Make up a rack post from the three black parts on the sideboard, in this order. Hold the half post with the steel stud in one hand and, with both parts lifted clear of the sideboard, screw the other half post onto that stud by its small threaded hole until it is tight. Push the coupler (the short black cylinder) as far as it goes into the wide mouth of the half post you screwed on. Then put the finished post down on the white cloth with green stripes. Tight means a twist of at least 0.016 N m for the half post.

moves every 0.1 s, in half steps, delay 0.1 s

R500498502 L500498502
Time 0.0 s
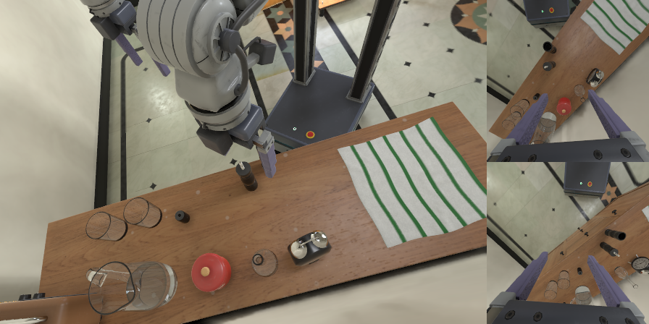C562 R428593355500600500585500447080e441530377 L483593291500600500585500447080e496530312

R510498497500498500500 L504498504498500502500
R521498492500496500500 L513498509492500505500
R545498481500492500500 L527496518485498509500
R568498469500486500484 L542492529477496514484
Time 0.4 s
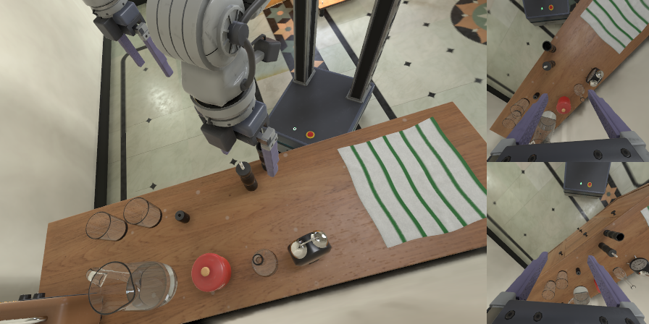C562 R431593354500600500586500449080e443530376 L484593291498600497585500447080e498530314

R589496459500482500500 L557488536471494518500
R601498454500480500500 L565482539467494519500
R605498450500480500500 L569474541465494521500
R606498450500480500500 L571468541463494521500
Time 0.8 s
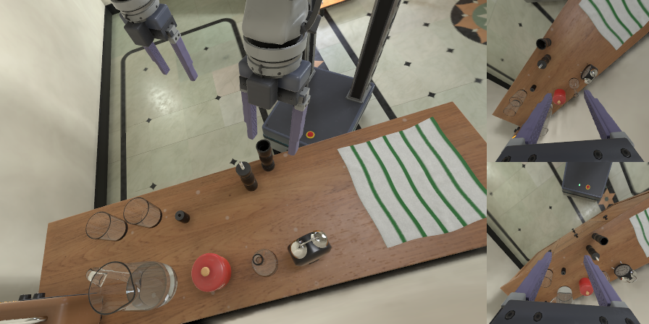C562 R449593345500600500591500460064e456530370 L495590298487596477587500450064e514530332

R606498450498480500500 L575462542463492519500
R604498450498480500500 L577458542463490519500
R599498452500480498500 L577454542465490517500
R593498455500482498500 L579452540467490517500
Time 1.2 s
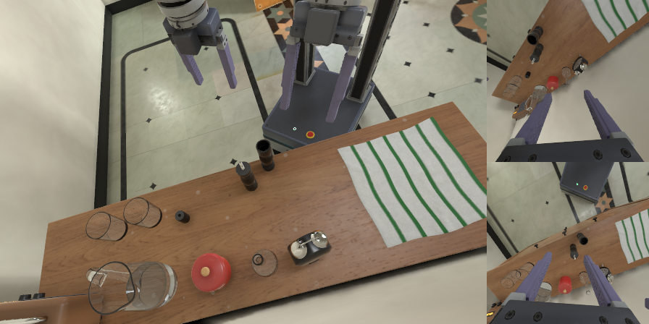C562 R470593335499600500596501473064e474530361 L510583306476585453589500455064e534530356

R573498464500486498500 L565460533473492512500
R550498476500490500500 L546470523481494508500
R527498488 L525482512490496503500
hold
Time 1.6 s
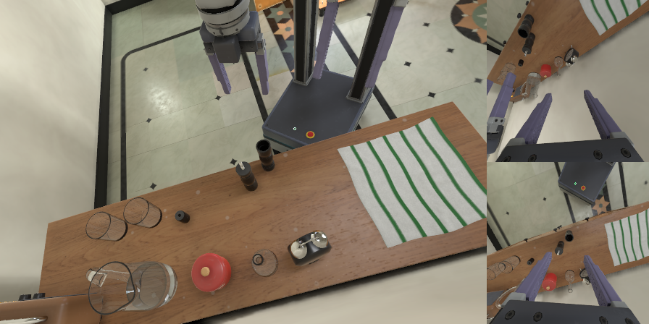C562 R484593328499600500598501482064e487530353 L522576312473574438592500460064e549530373

hold
L498498500500500500500
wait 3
L498498502
R498498502 L498498504
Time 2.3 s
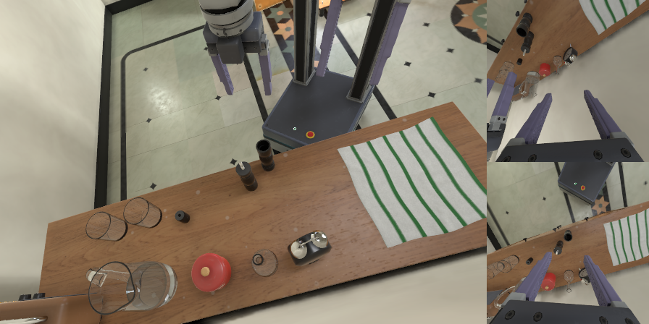C562 R484593328500600500598500482064e488530353 L523576312473573437592500460064e550530375

hold
hold
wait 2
R500504502e498506502 L500504500e500506500
R500516502e498518502 L500514500e500518500
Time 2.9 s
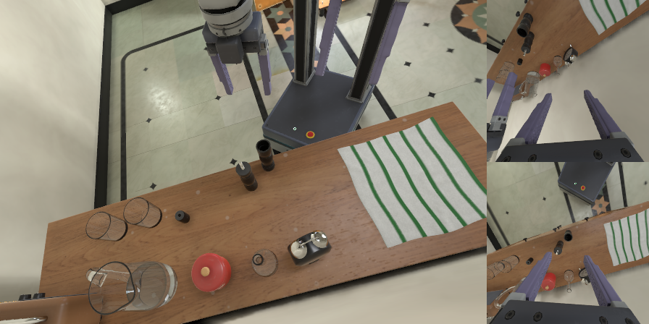C562 R484593328500600500598500482064e488530353 L523576313473573437592500460064e550530375

R500528502e498530502 L500528502e500530502
R498540500e498540500 L500538502e500540500
R498550500e498546500 L500548502e498546498
R500560500e500548500 L498558500e498548494
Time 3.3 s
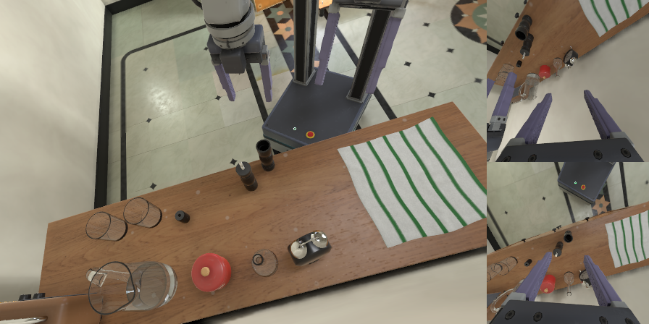C562 R484599328500600500598500482064e488535353 L523582313473573437592500460064e550535375

R500558502e500548502 L498558500e496548494
R500558502e500546502 L500556500e498546496
R500558502e500546502 L500552502e500546500
R500560500e500548500 L500554502e500548500
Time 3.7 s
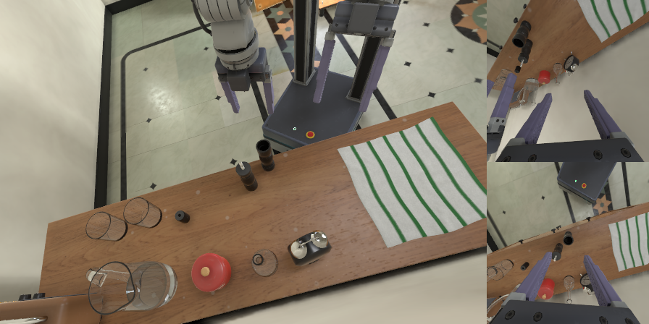C562 R484609328500600500598500482064e488545353 L523593313474574439592500460064e549545374

R500560500e500548500 L500552502e500548500
R500558500e498548502 L500552502e500548500
R500560502e498548502 L500552502e500548500
R500558502e498548502 L498552502e498548500
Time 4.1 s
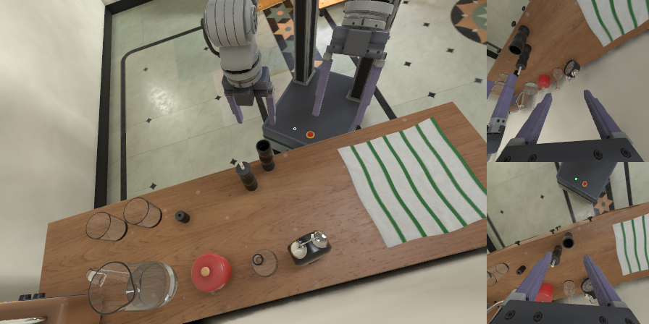C562 R484619328500600500598500482064e488555353 L523603313473574439592500460064e549555374

R498560502e498548502 L498552500e498548498
R498558500e498548502 L500552500e500548498
R500560500e500548502 L500552500e500548498
R500558500e500548502 L500552502e500548500
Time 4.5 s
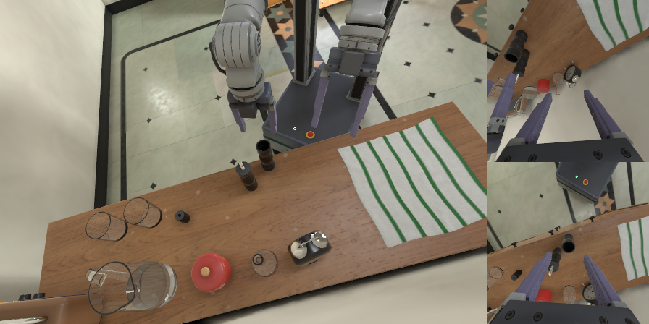C562 R484629328500600500598500482064e488565353 L523613313473574439592500460064e549565374

R500558502e500548502 L500550502e500548500
R500552502e500548502 L500546502e500548504
R500544502e500546502 L500538502e502546506
R500530500e500532502 L498524500e500532504
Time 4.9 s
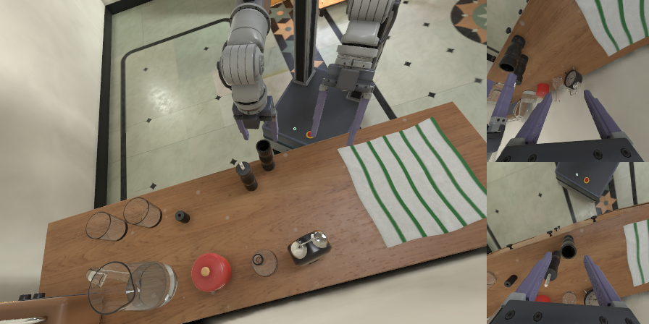C562 R484639328500600500598500482064e488575353 L523623313473574438592500460064e550575375

L498508500
hold
hold
L500498502
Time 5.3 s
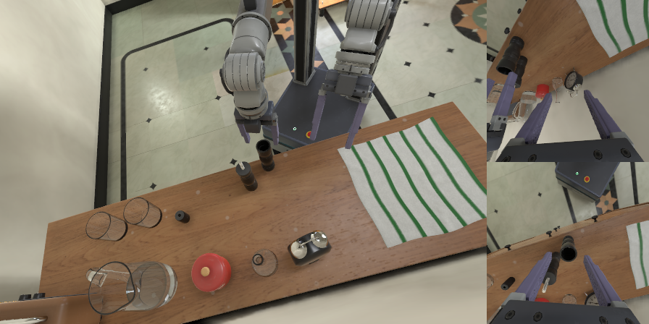C562 R484642328500600500598500482064e488579353 L523625313473573437592500460064e550579375

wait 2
R500502502 L500502500
R500516502e498518502 L500514500e500518500
R500532502e498534502 L500532500e500534500
R498548500e498544502 L500546502e500544498
R498556500e498548502 L500554502e498548496
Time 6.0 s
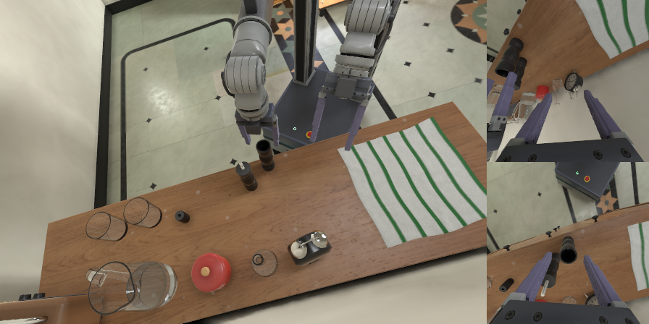C562 R484645328500600500598500482064e488582353 L523628313473573437592500460064e550582375

R500556500e498548502 L500554502e498548496
R500550502e500548502 L498546500e500548500
R500534502e500536502 L500530500e500536504
L500512502e500518504
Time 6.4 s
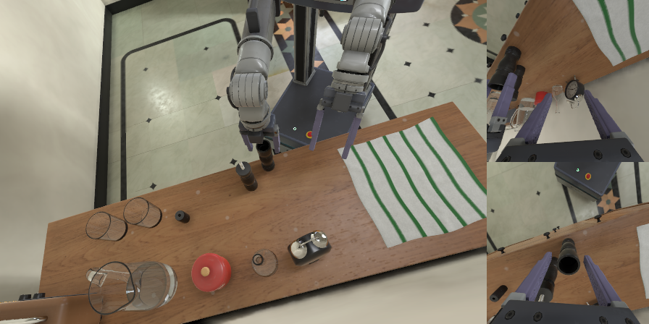C562 R484654328500600500598500482064e488592353 L523638313473574438592500460064e550592375

R500500500
hold
hold
hold
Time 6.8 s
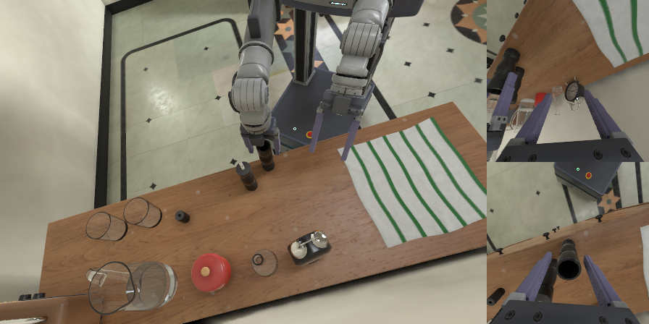C562 R484657328500600500598500482064e488594353 L523640313473573437592500460064e550594375

R500500500
R502500498500500500460
R502500498500500500460
R500500500500500500460
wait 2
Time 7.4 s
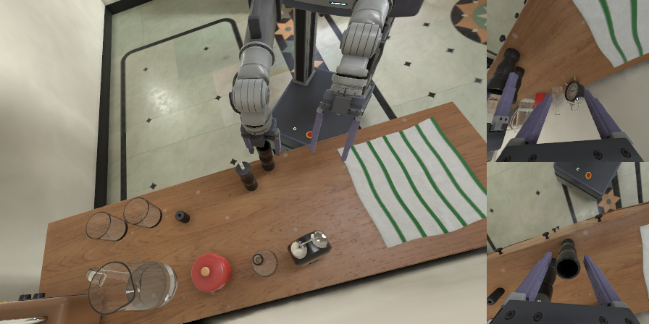C562 R484657328500600500598500482064e488594352 L523640313473573437592500460064e550594375

hold
R500500500500500500460
R500500500500500500460
R500500500498500500460
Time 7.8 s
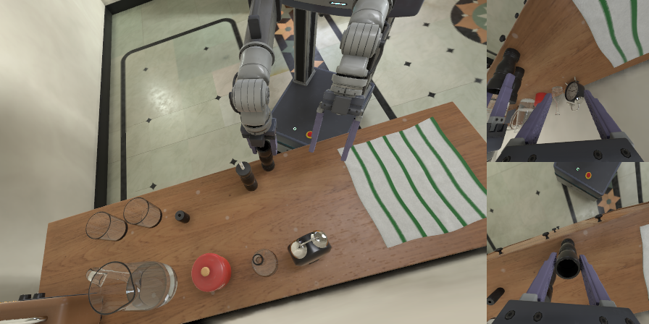C562 R484657328500600500598500482045e488594352 L523640313473573437592500460064e550594375

R500500502498500500490
R498500502500500500490
R498500500500500500490
hold
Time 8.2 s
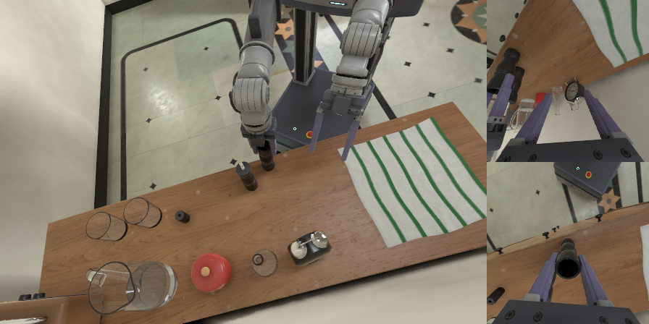C562 R484657328500600500598500482040e488594353 L523640313473573437592500460064e550594375

hold
R500500502
hold
hold
hold
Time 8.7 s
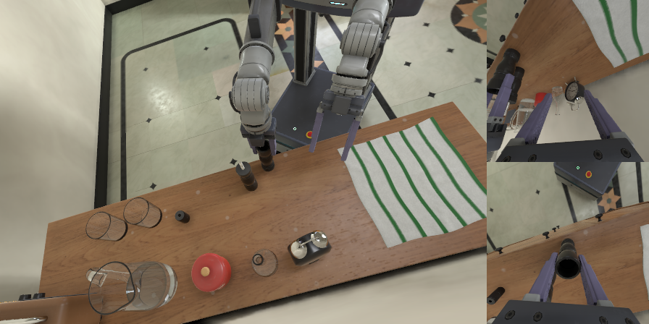C562 R484657328500600500598500482040e488594353 L523640313473573437592500460064e550594375

R500496500 L498494500
R500484500e498486498 L498484500e500486500
R500472500e498474498 L500470500e500474500
R500468502e498470498 L500468502e500470500
R500478502e498482500 L500478502e500482502
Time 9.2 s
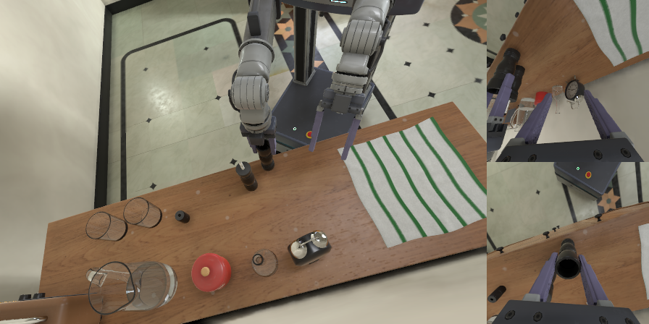C562 R484655327500600500598500482040e488592353 L523638313473573437592500460064e550592375

hold
hold
hold
hold
R504498502498496494500
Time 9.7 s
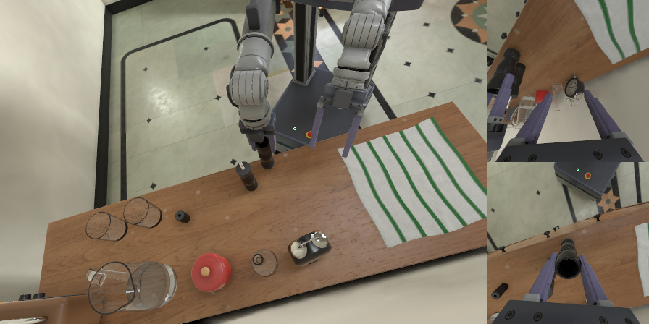C562 R484652328500600500598500482040e488589353 L523635313473573437592500460064e550589375

R508498503495490488500
R514496505489484481500
R521492506482478473500
R524484504475474468500
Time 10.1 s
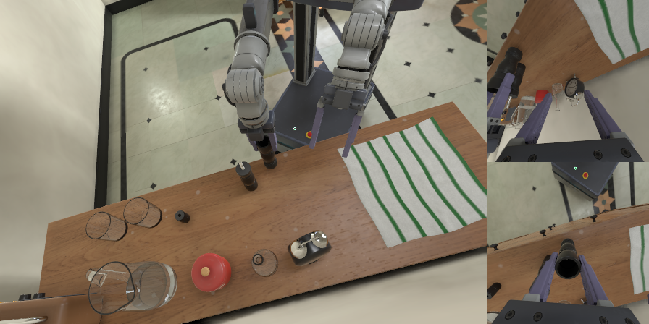C562 R486652328507600496599493488040e486589355 L523635313473573437592500460064e550589375

R524474502469472464500
R520466498463472465500
R516458497459474467500
R510450493456478471500
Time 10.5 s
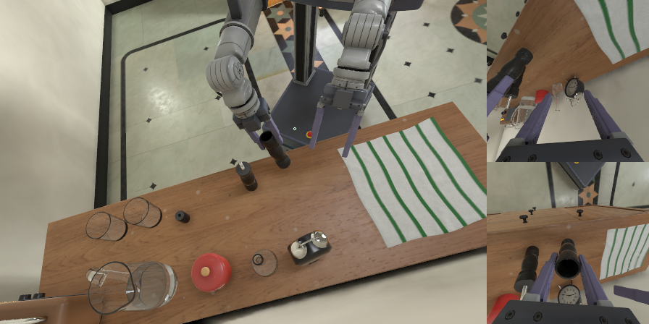C562 R491648328532593480595470510040e477589365 L523635313473573437592500460064e550589375

R501442490454482473500
R491434489450484478500
R483428489448488480500
R473422490446492482500 L498498500
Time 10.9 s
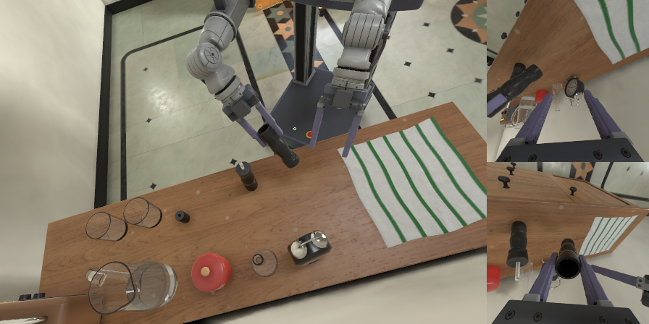C562 R491637326552575459585461535040e467589376 L523635313473573437592500460064e550589375

R463416491445496484500 L492498501
R453412492445502488500 L474498500500504500500
R443410492445506492500 L452498500500508500500
R436410497445508494500 L422498498500514500500
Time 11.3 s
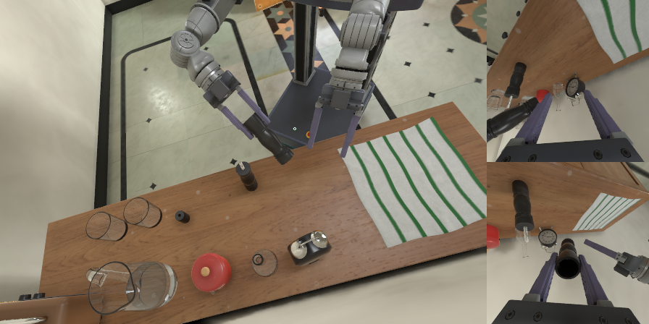C562 R484621324560550437580468551040e458589386 L521635313472573438592500460064e548589375

R430412499448512496500 L399498496500516500500
R424414504450516498500 L385498495500518500500
R422418508454518500500 L383498497500518500500
R425426510460518501500 L383498497500518500500
